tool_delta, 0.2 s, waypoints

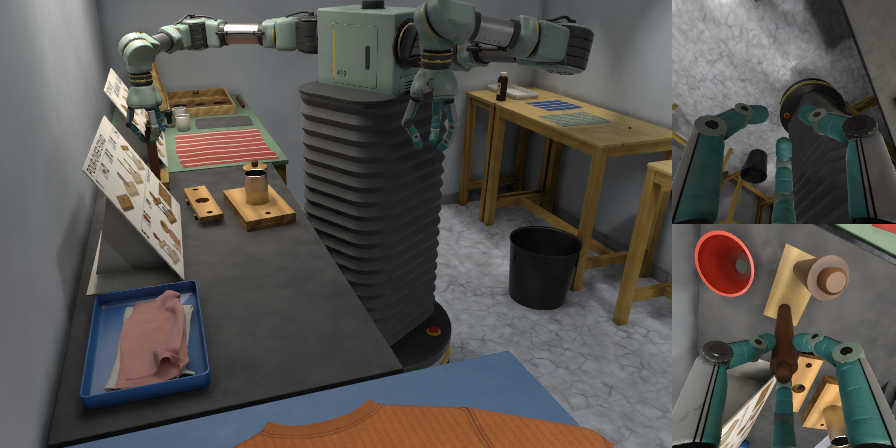R -533 449 1562, 0 100 0, 99 0 12, 20, tips 0 -18 146, 15 10 146, -16 9 146. L 192 337 1126, 0 100 0, -98 0 -21, 36, tips 0 26 147, 23 -14 147, -22 -13 147. Base. Camera 607, 0 42 91, 100 1 0

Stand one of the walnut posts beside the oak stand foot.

R500500500500500500485t500507497i490494496m509495496 L500500500500500500499i500500500m500500500 B500500500
